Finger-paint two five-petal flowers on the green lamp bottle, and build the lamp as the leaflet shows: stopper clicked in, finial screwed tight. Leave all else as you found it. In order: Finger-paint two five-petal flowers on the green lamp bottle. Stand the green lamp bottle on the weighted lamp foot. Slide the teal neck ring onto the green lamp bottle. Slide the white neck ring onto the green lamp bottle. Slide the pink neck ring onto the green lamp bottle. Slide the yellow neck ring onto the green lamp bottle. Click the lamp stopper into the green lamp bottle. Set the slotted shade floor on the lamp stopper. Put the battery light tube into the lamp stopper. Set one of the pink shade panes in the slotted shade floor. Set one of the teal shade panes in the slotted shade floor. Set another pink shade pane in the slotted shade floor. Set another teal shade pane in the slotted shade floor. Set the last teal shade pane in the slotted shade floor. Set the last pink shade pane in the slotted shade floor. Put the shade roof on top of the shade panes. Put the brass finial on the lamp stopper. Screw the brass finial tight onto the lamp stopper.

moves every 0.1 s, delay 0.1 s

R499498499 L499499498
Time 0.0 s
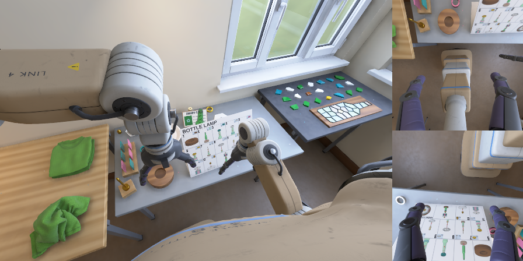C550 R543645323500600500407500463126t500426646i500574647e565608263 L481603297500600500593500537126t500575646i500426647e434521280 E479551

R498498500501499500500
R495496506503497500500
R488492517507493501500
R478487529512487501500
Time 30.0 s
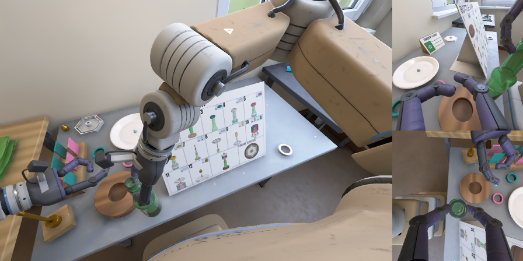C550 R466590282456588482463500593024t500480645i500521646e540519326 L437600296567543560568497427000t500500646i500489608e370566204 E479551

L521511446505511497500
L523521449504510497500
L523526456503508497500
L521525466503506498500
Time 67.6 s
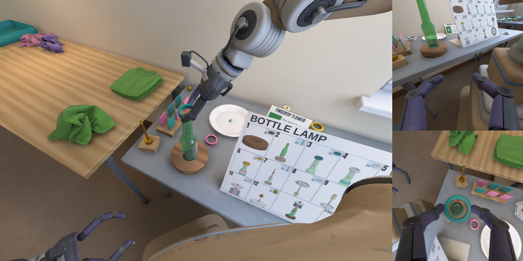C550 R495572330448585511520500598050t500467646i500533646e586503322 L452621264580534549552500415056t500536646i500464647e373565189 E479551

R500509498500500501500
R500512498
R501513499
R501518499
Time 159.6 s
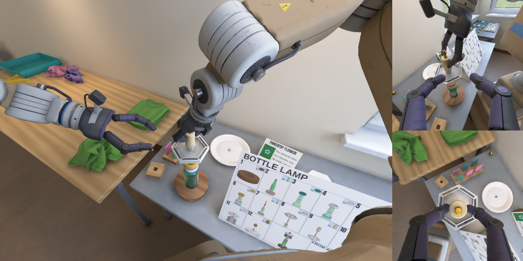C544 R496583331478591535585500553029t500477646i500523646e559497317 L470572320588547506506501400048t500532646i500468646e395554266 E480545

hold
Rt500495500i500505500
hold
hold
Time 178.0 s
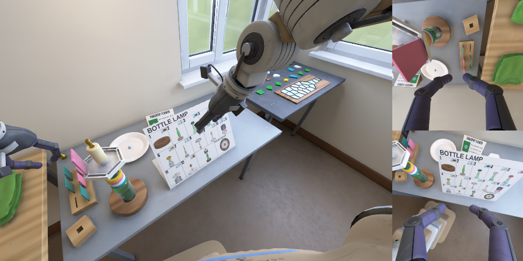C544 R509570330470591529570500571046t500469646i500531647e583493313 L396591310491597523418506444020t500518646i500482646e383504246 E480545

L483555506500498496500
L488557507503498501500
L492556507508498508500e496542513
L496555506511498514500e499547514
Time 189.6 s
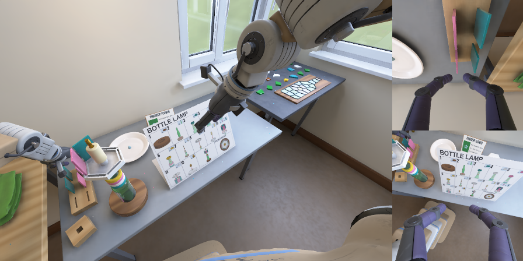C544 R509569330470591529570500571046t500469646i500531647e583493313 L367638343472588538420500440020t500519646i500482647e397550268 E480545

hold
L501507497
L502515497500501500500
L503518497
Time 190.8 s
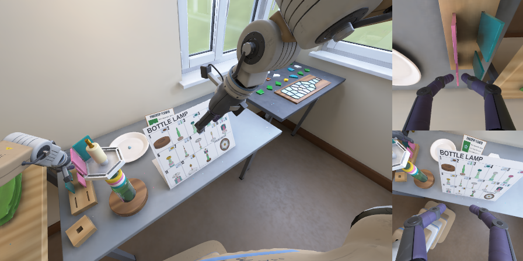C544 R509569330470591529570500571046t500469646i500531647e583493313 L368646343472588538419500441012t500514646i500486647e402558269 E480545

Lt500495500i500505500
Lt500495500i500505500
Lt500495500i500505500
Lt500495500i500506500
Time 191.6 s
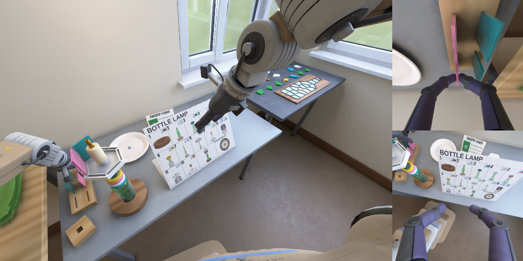C544 R509569330470591529570500571046t500469646i500531647e582493313 L367646343472588538419500441000t500508646i500492647e402557269 E480545

Lt500489495i500516492
hold
hold
hold
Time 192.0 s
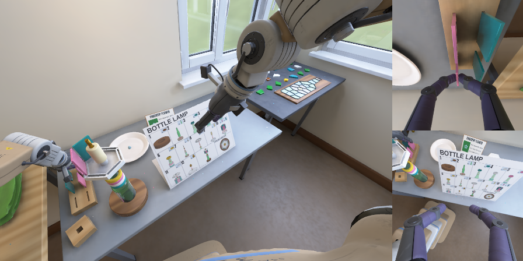C544 R509569330470591529570500571046t500469646i500531647e583493312 L368646343472588538419500441000t500508646i500492646e402558269 E480545

hold
L501497496
hold
hold
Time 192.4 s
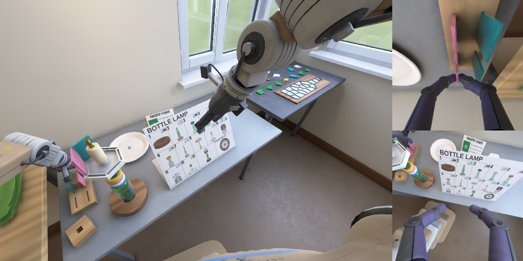C544 R509569330470591529570500571046t500469646i500531647e582493312 L368646343472588538419500441000t500508646i500492646e401557269 E480545

hold
L501487497
L502474498
L507466499501502499500e484471497
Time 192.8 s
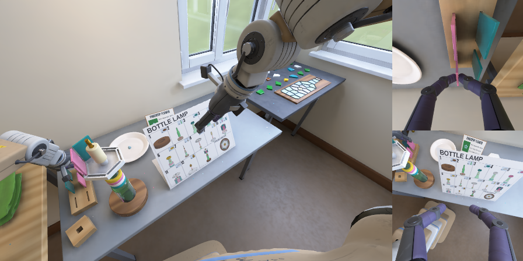C544 R509569330470591529570500571046t500469646i500531647e583493312 L368642343472588538419500441000t500508646i500492646e399555268 E480545

L514461501502504497500
L522455504503507495500
L529450508504511494500
L532447509506513493500
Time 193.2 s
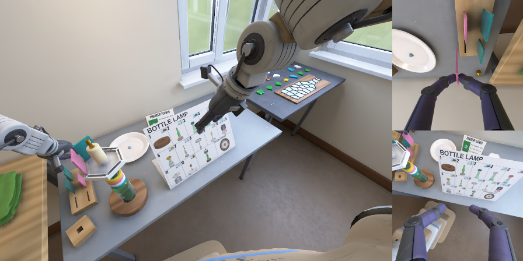C544 R509570330470591529570500571046t500469646i500531647e583493313 L376623345481588544414507450000t500508646i500492646e389538263 E480545

L534444509507514492500
L535444507507516493500e491472489
L536446505506517494500
L539447501506517496500
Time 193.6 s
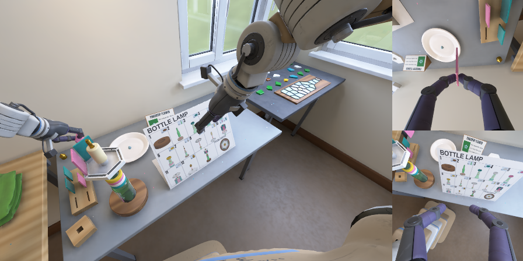C544 R509570330470591529570500571046t500469646i500531647e583493313 L389603349498584554407518468000t500508646i500492646e384529259 E480545

L541449497506517497500
L543451491505518499500
L546454486503518501500
L548458480502518503500e506473494
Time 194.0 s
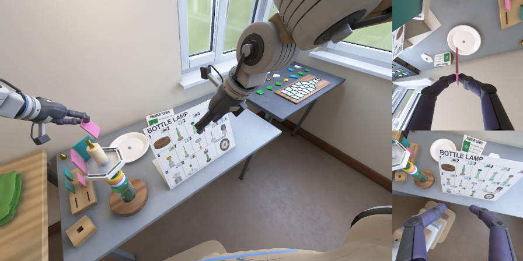C544 R509570330470591529570500571046t500469646i500531647e583493313 L407582347514579559403522494000t500508646i500492646e382519254 E480545

L548463475501518505500
L548467470499517506500
L548470467497516507500
L548474464496515507500
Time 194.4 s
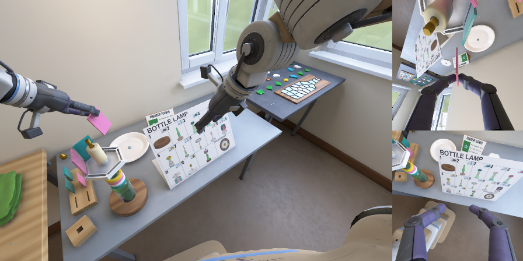C544 R509570330470591529570500571046t500469646i500531647e582493313 L427567337522580556403514518000t500508646i500492646e384508250 E480545

L545479460495515507500
L530495457495514507500
L514512456495512506500e498494492
L500523465496509504500
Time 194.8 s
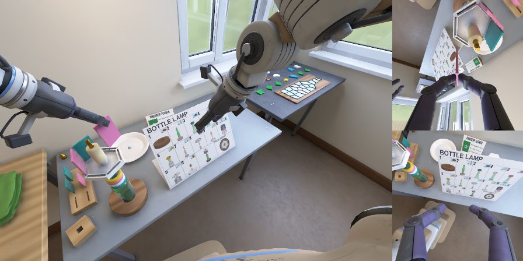C544 R509570330470591529570500571046t500469646i500531647e582493313 L443563317523586545408504539000t500508646i500492646e388498247 E480545

L492526478497506503500
L492525488497504502500
L497520494
L500510497
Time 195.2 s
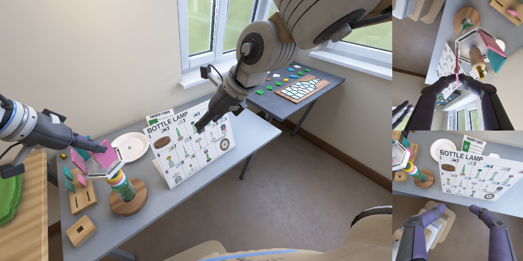C544 R509570330470591529570500571046t500469646i500531647e582493313 L441573311523588541410502545000t500508646i500492646e385502246 E480545

hold
hold
hold
hold
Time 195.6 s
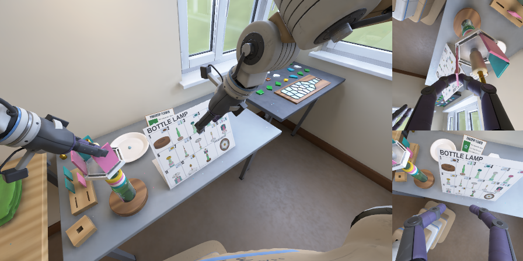C544 R509570330470591529570500571046t500469646i500531647e582493313 L441575311523588541411503545000t500508646i500492646e384503247 E480545

hold
L500499500
L500500501
hold
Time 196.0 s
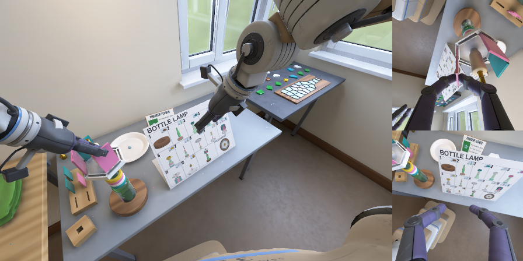C544 R509570330470591529570500571046t500469646i500531647e582493313 L440575311523588541411503545000t500508646i500492646e384503247 E480545

hold
hold
L499501496505500498500
L498504494509500496500
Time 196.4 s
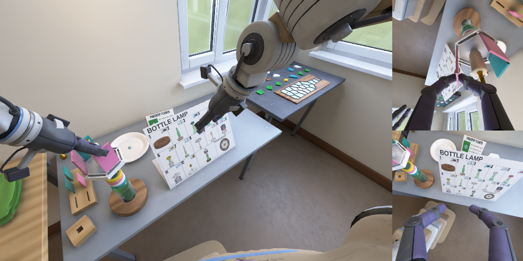C544 R509570330470591529570500571046t500469646i500531647e582493313 L440575311523588541411503545000t500508646i500492646e384504247 E480545

L499506495507500497500
L500506497
L500503498
L500500498
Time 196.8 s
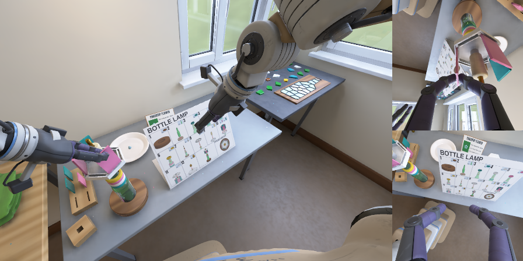C544 R509570330470591529570500571046t500469646i500531647e583493313 L440578310526584548411502545000t500508646i500492646e380508244 E480545

L500499497
hold
L501500500497500502500
L502501503495500503500
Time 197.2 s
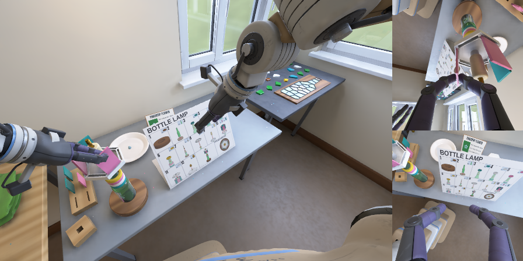C544 R509570330470591529570500571046t500469646i500531647e582493313 L440578310526584548411502545000t500508646i500492646e379508244 E480545

L503502503495500503500
L503503502496500502500
hold
hold
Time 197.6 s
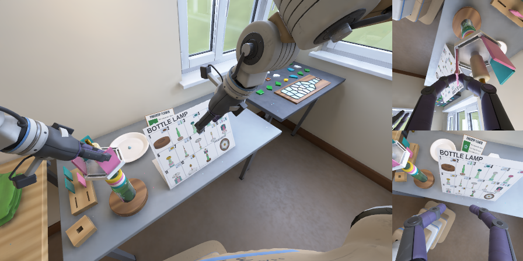C544 R509570330470591529570500571046t500469646i500531647e582493313 L440580311523588542411502545000t500508646i500492646e383506248 E480545

hold
hold
Lt500492497i500512495
Lt500497499i500504498
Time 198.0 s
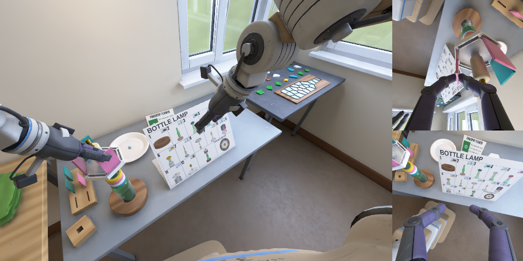C544 R509570330470591529570500571046t500469646i500531647e582493313 L440580311523588542411502545000t500508646i500492646e383506248 E480545

Lt500501500i500499500
Lt500503500i500497500
Lt500505500i500495500
Lt500506500i500495500
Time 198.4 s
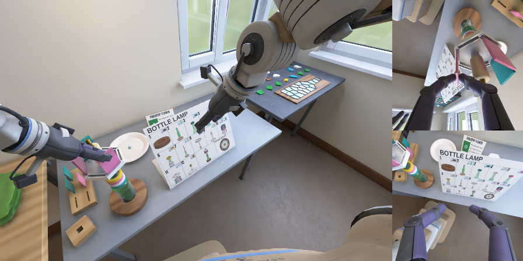C544 R509570330470591529570500571046t500469646i500531647e582493313 L440580311523588542411502545005t500511646i500489647e383506248 E480545

hold
Lt500502500
hold
hold
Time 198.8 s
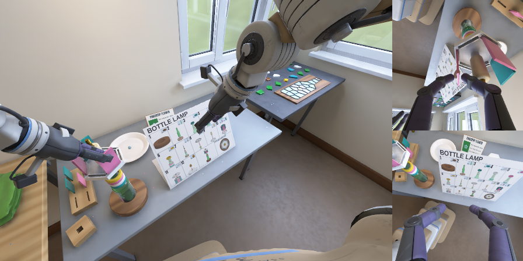C544 R509570330470591529570500571046t500469646i500531647e582493313 L440580311523588542411502545013t500515646i500486647e383506248 E480545

L500488499
L498477498t500504500i500496500
L488472495500499500500
L475475491500498500500t500503500i500497500e488492475
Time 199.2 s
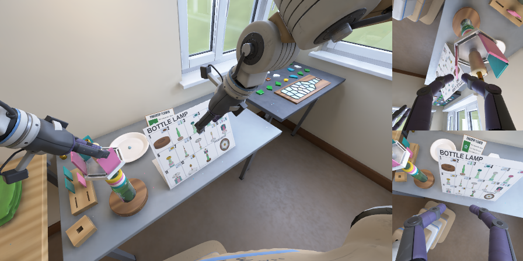C544 R509570330470591529570500571046t500469646i500531647e582493313 L438572310522588542410502544018t500518646i500483647e382503245 E480545

L459483488501496500500e480500467
L448493488502493499500e476510464
L446508493502491499500
L448522499502489499500
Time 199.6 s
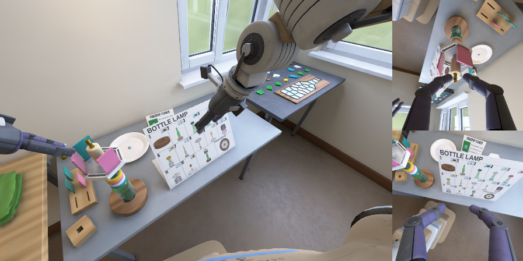C544 R509570330470591529570500571046t500469646i500531647e582493313 L418570306520587546407502536020t500519646i500482647e373507230 E480545

L451532504502486499500
L455536506503483498500
L458539507503481498500
L460543509502479498500
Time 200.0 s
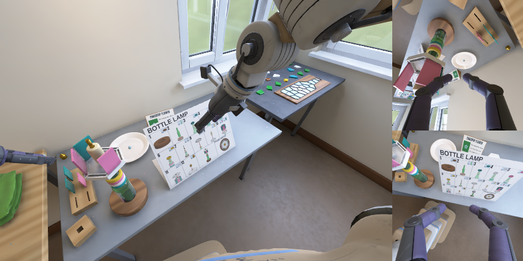C544 R509570330470591529570500571046t500469646i500531647e583493313 L398585309511585552401505513020t500519646i500482647e367519224 E480545

L464544511501477499500e498519509
L467547513500475499500e502517519
L472547515499474500500e506517529
L474550516497473501500e510520536
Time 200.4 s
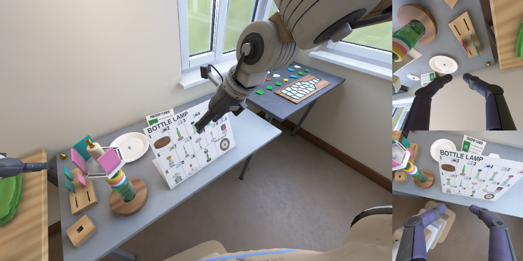C544 R509569330470591529570500571046t500469646i500531647e583493313 L384603314497585553402507483020t500519646i500482647e366525227 E480545

L477550517496474502500e516522543
Re500502501 L479550517496476502500e521524546
L483545515496480503500
L487538512497485503500
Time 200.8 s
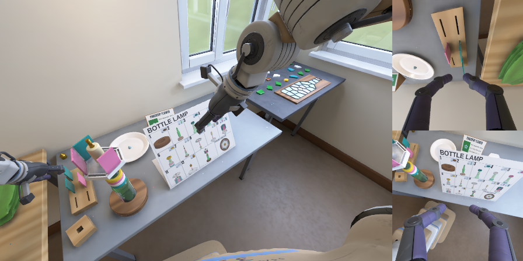C544 R509570330470591529570500571046t500469646i500531647e583493313 L371628321476588540416502446020t500519646i500482647e374537247 E480545

L494530506499492502500
L499521502
L502510501
hold
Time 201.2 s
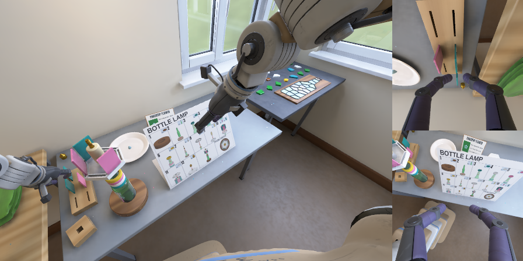C544 R509570330470591529570500571046t500469646i500531647e583493313 L369638322472588537420500440020t500519646i500482647e378543252 E480545

hold
hold
hold
hold
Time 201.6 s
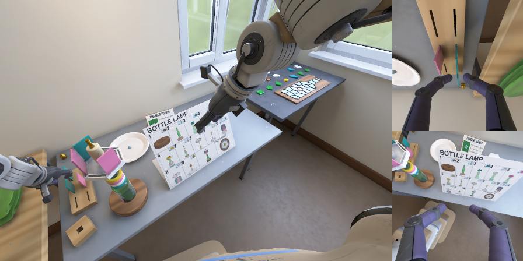C544 R509570330470591529570500571046t500469646i500531647e583493313 L369638323472588538420500440020t500519646i500482647e378544252 E480545

hold
hold
L502507499
L502515499500499500500
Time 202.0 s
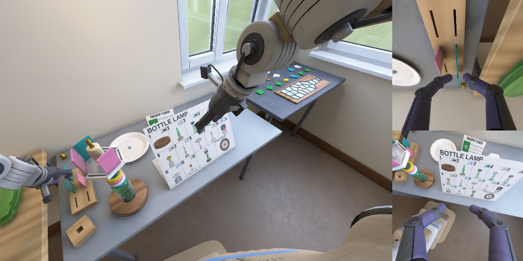C544 R509570330470591529570500571046t500469646i500531647e583493313 L369639323472588538420500441020t500519646i500482647e378544252 E480545

L502517499
L502515499
L501508498
hold
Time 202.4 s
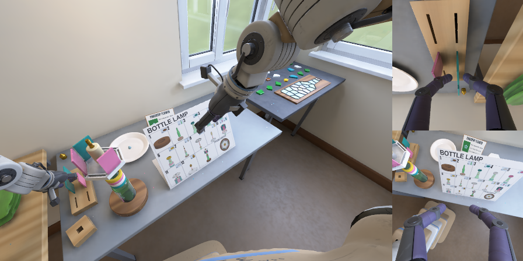C544 R509570330470591529570500571046t500469646i500531647e583493313 L370646322472588537420500440020t500519646i500482647e380548253 E480545

hold
Lt500495500i500506500
hold
Lt500495500
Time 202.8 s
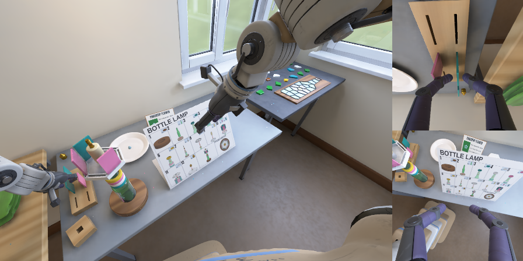C544 R509570330470591529570500571046t500469646i500531647e583493313 L370646322472588537420500440013t500515646i500485647e380549253 E480545

Lt500495500i500506500
Lt500495500i500506500
Lt500495500i500506500
Lt500495500i500506500
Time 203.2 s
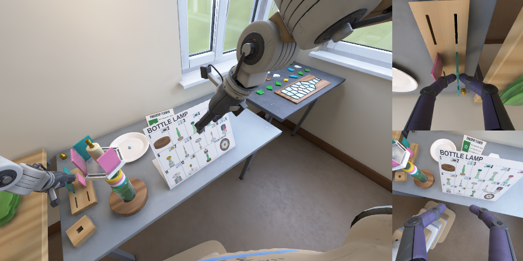C544 R509570330470591529570500571046t500469646i500531647e583493313 L370646322472588537420500440002t500510646i500491647e380549253 E480545

Lt500498499i500504498
Lt500494497i500510495
Lt500491495i500515492
Lt500489494i500516491
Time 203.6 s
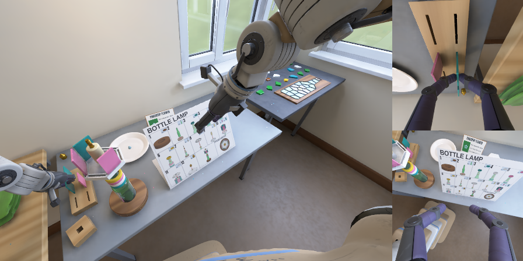C544 R509570330470591529570500571046t500469646i500531647e583493313 L369646322472588537420500440000t500509646i500493647e380549253 E480545

Lt500489495i500516492
hold
hold
L501487499
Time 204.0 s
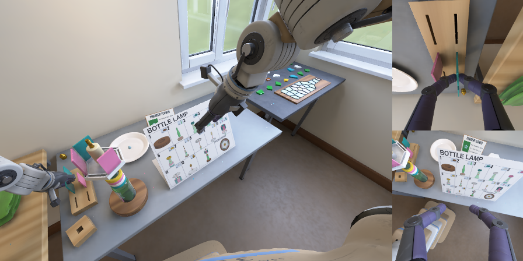C544 R509570330470591529570500571046t500469646i500531647e583493313 L370646322472588537420500440000t500508646i500493646e380549253 E480545

L501476498
L505468494e493478495
L511464489500501500500e492474493
L517457481499503500500
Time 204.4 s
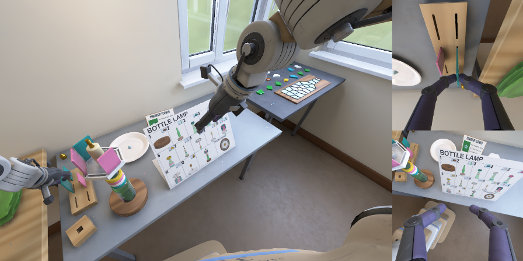C544 R509569330470591529570500571046t500469646i500531647e583493313 L372634320472588538420500440000t500508646i500493646e377540250 E480545

L523451474499506499500
L525449471499510499500
L525449471499516499500
L527447471498524498500
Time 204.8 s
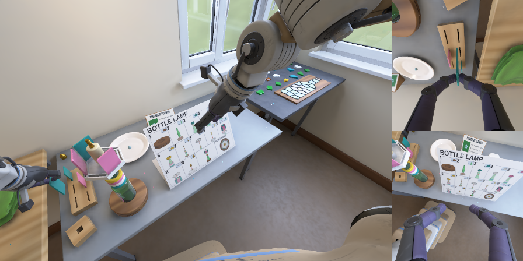C544 R509570330470591529570500571046t500469646i500531647e583493313 L380616311477588541414501450000t500508646i500493646e372531242 E480545

L528448472498531497500
L529450475498538497500e491482460
L531450478498545496500e495485466
L533453483499549496500e498489477
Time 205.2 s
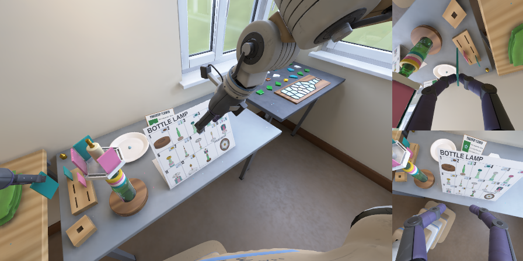C544 R509569330470591529570500571046t500469646i500531647e583493313 L395592299506589544400504506000t500508646i500493646e366521221 E480545

L535457488500552497500e502488494
L538461494501554498500e506484511
L541466501502552498500e513479528
L545474510502552499500e521476545
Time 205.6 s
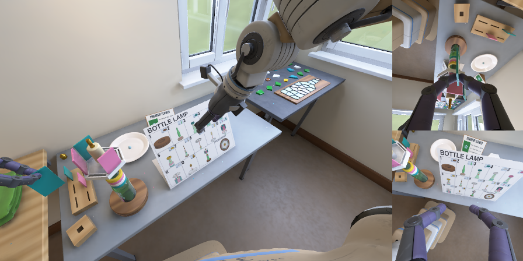C544 R509570330470591529570500571046t500469646i500531647e583493313 L408577296534589531425505566000t500508646i500493646e367517220 E480545

L545482518502550500500e531475557
L542490521502543500500
L535497519502533500500
L521506511501518500500
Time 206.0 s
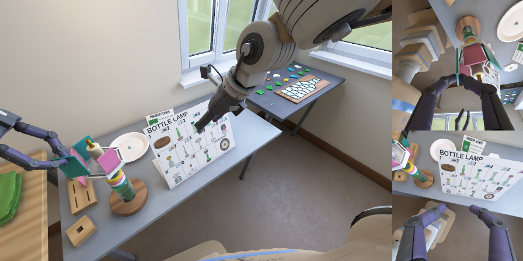C544 R509570330470591529570500571046t500469646i500531647e582493313 L428571303547588503488503599000t500508646i500493646e382505245 E480545

L509512504501506500500
L503509500
hold
L500499499
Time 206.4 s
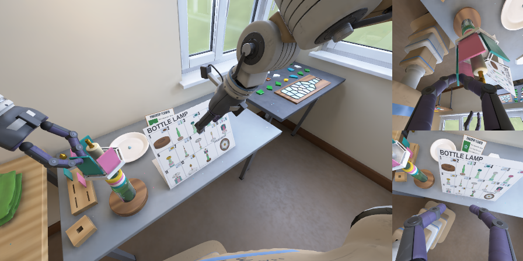C544 R509569330470591529570500571046t500469646i500531647e583493313 L430575305547588501494503600000t500508646i500493646e383507249 E480545

hold
hold
hold
L500499498
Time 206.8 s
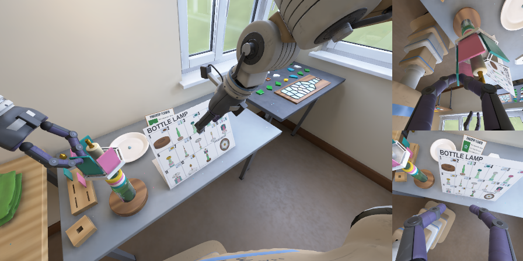C544 R509570330470591529570500571046t500469646i500531647e582493313 L430575305547588501493503600000t500508646i500493646e383507248 E480545

hold
hold
L500499499
hold
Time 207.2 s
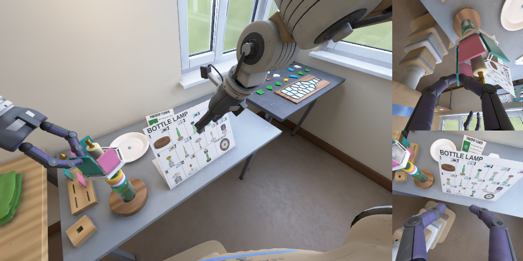C544 R509570330470591529570500571046t500469646i500531647e582493313 L430575305547588501493502600000t500508646i500493646e383507248 E480545

hold
L498501498500502495500
L496503498501503490500
L497505498501502492500
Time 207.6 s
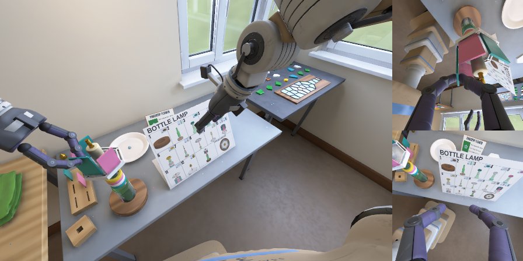C544 R509570330470591529570500571046t500469646i500531647e582493313 L429576305553585500496502600000t500508646i500493646e381509247 E480545

L499506499
L501504499
L500500499
L499499498
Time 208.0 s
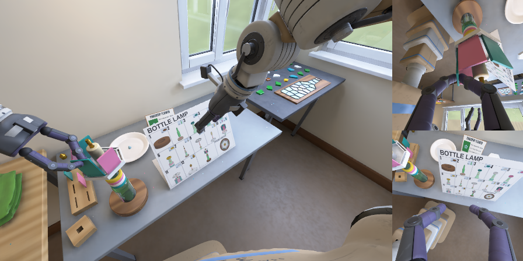C544 R509570330470591529570500571046t500469646i500531647e583493313 L429578305556583500496502600000t500508646i500493646e380511247 E480545

L499499498500500501500
L502500499500500504500
L505500499500500506500
L506501499500500506500
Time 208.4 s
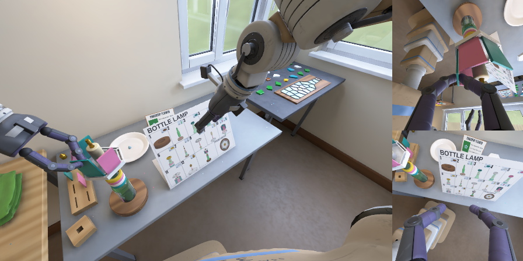C544 R509570330470591529570500571046t500469646i500531647e583493313 L429578305552586500496502600000t500508646i500493646e381510248 E480545

L505503499500500505500
hold
hold
hold
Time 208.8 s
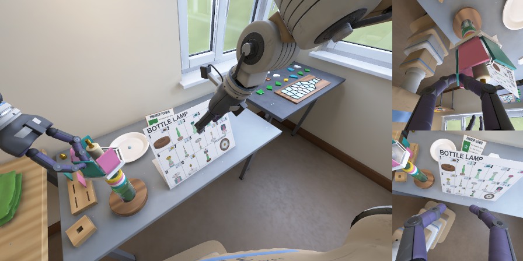C544 R509570330470591529570500571046t500469646i500531647e582493313 L430580305548588500496502600000t500508646i500493646e382509249 E480545

Lt500494498i500508497
Lt500499500i500501500
Lt500502500i500498500
Lt500504500i500496500
